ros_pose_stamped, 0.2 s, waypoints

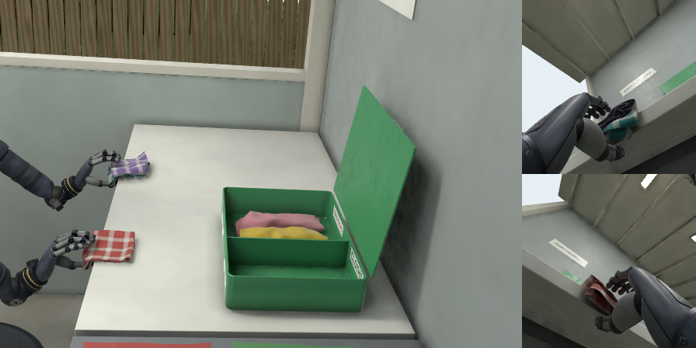R 421 -218 -7, 99 -9 5, -5 1 100, 56, tips 15 11 125, 21 82 125, 4 83 126, -13 84 122, -28 86 109. L 475 265 1, 100 -9 0, 0 0 -100, 70, tips 15 -4 125, 21 -89 126, 4 -89 125, -13 -89 122, -28 -92 108. Base. Camera 515 -1658 832, 20 90 -39, 98 -19 8
right_pose: {position: {x: 0.4209, y: -0.2183, z: -0.0067}, orientation: {x: 0.509, y: 0.465, z: 0.488, w: 0.535}}
right_gripper: {position: 0.0563}
right_thumb: {thumb_x: 0.0154, thumb_y: 0.0112, thumb_z: 0.1248}
right_index: {index_x: 0.0209, index_y: 0.0824, index_z: 0.1253}
right_middle: {middle_x: 0.0040, middle_y: 0.0825, middle_z: 0.1256}
right_ring: {ring_x: -0.0128, ring_y: 0.0838, ring_z: 0.1218}
right_little: {little_x: -0.0277, little_y: 0.0855, little_z: 0.1092}
left_pose: {position: {x: 0.4745, y: 0.2646, z: 0.0008}, orientation: {x: -0.476, y: 0.524, z: -0.521, w: 0.477}}
left_gripper: {position: 0.0697}
left_thumb: {thumb_x: 0.0150, thumb_y: -0.0043, thumb_z: 0.1247}
left_index: {index_x: 0.0207, index_y: -0.0887, index_z: 0.1256}
left_middle: {middle_x: 0.0040, middle_y: -0.0893, middle_z: 0.1252}
left_ring: {ring_x: -0.0127, ring_y: -0.0894, ring_z: 0.1216}
left_little: {little_x: -0.0275, little_y: -0.0919, little_z: 0.1083}
base: {forward: 0.0000, left: 0.0000, turn_left: 0.000}

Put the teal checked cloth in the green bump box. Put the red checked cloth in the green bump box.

right_pose: {position: {x: 0.4210, y: -0.2182, z: -0.0048}, orientation: {x: 0.509, y: 0.465, z: 0.488, w: 0.535}}
right_gripper: {position: 0.0566}
right_thumb: {thumb_x: 0.0153, thumb_y: 0.0109, thumb_z: 0.1248}
right_index: {index_x: 0.0209, index_y: 0.0826, index_z: 0.1253}
right_middle: {middle_x: 0.0040, middle_y: 0.0819, middle_z: 0.1256}
right_ring: {ring_x: -0.0128, ring_y: 0.0831, ring_z: 0.1211}
right_little: {little_x: -0.0277, little_y: 0.0860, little_z: 0.1091}
left_pose: {position: {x: 0.4754, y: 0.2652, z: 0.0037}, orientation: {x: -0.476, y: 0.524, z: -0.521, w: 0.477}}
left_thumb: {thumb_x: 0.0152, thumb_y: -0.0041, thumb_z: 0.1247}
left_index: {index_x: 0.0207, index_y: -0.0887, index_z: 0.1255}
left_middle: {middle_x: 0.0040, middle_y: -0.0892, middle_z: 0.1253}
left_ring: {ring_x: -0.0126, ring_y: -0.0896, ring_z: 0.1216}
left_little: {little_x: -0.0275, little_y: -0.0919, little_z: 0.1084}
